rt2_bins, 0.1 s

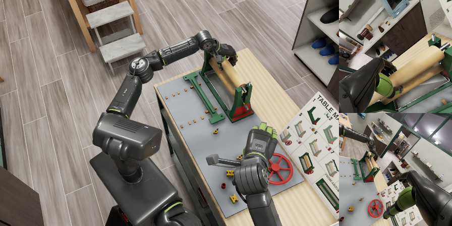R 349 -197 474, 29 17 -94, 81 47 34, 96, tips 15 -12 123, 21 106 124, 4 106 125, -13 107 122, -28 104 102. L 690 251 215, 1 0 -100, -96 29 -1, 37, tips 16 -20 124, 21 -72 125, 4 -72 125, -12 -72 122, -27 -69 109. Base. Camera -44 -434 1310, 28 50 -82, 78 -61 -11

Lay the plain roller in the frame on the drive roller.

0 128 128 128 128 128 128 0 128 128 128 128 128 128 128 128 128 128 128 128 128 128 128 128 128 119 128 128 128 197 128 128 128 128 128 128 128 128 128 128 128 128 128 128 128 128 128 128
